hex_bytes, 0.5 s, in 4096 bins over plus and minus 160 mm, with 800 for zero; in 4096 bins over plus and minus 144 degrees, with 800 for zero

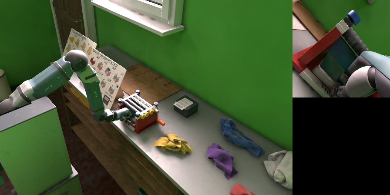R -86 996 1109, 40 90 18, 68 -42 60, 0, tips 15 37 125, 17 50 125, 7 43 65. Base. Camera 1890, 1 59 80, 100 -2 0

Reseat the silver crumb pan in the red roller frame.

80481F80C800800800FFF8007BF8177F782481A80080E7E4800800800
